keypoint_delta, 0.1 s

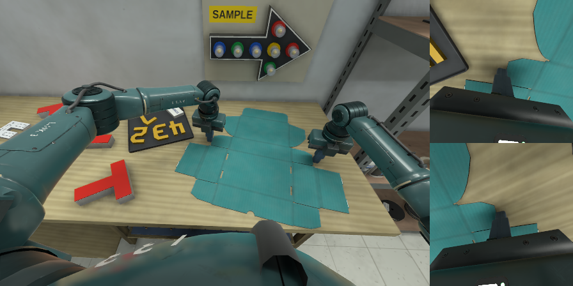R 359 494 399, 3 100 8, 96 -1 -26, 0. L -19 494 503, 1 100 8, 96 1 -27, 0. Base. Head 15 46. Camera 508, 0 72 69, 100 0 0

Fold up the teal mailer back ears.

R498500500499500501499500501 L502500499501500501501500501 B500500500 E499500
